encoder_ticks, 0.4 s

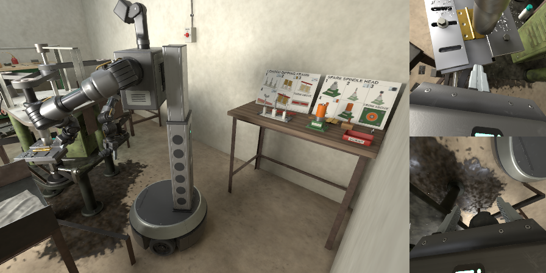R joints 61 13 -123 81 -38 -24 94, 415 -105 541, 8 12 -99, -86 51 0, 82. L joints 66 16 -103 83 -30 -47 -61, 618 53 703, 62 -17 -77, -26 -96 0, 0. Torso joints 690. Base. Camera -328 1132 1330, 5 -90 -44, -100 -6 0
2736,2199,650,2970,1619,1778,3122,82,2795,2231,872,2997,1707,1509,1351,0,690,0,0,2048

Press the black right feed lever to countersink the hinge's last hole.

2717,2192,645,2935,1639,1787,3101,82,2796,2230,873,2995,1707,1511,1351,0,690,0,0,2048
